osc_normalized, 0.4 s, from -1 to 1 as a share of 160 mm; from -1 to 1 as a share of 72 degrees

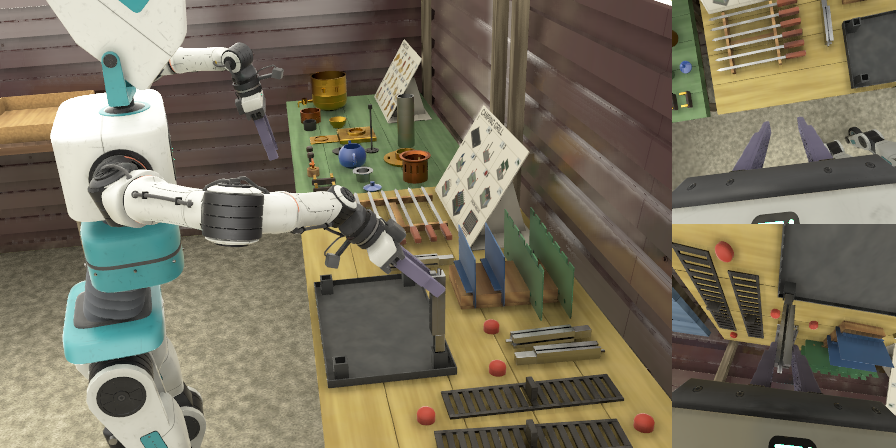R 596 -329 193, 69 -11 -71, 15 99 0, 26. L 405 340 274, 25 0 -97, -17 -98 -4, 50. Base. Camera 139 -1500 920, 20 88 -43, 97 -25 -6

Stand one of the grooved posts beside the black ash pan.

[0.002, 0.004, -0.044, 0.000, 0.000, 0.000, 1.00, 0.000, 0.000, 0.000, 0.000, 0.000, 0.000, 0.22, 0.000, 0.000, 0.000]
